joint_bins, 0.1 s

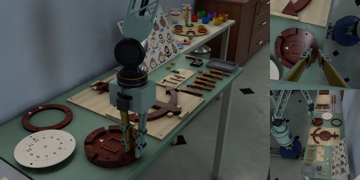R joints -29 31 132 1 17 -65, 515 271 33, -1 0 -100, -100 -6 1, 25. Torso joints 38. Base. Camera 34 898 657, 53 -71 -46, -80 -60 -1

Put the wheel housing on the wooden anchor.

129 121 127 128 135 127 0 128 128 128 128
